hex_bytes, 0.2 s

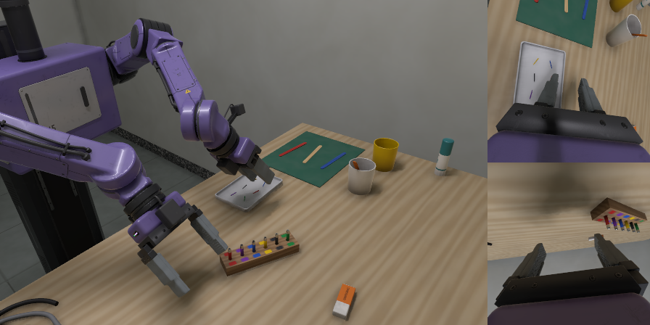R -92 451 429, 63 67 -40, 53 0 85, 94. L 17 453 699, 54 80 27, 70 -26 -66, 40. Camera 521, -2 51 86, 100 5 0

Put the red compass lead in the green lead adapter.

80080080080080080000080577184F8918A096B934
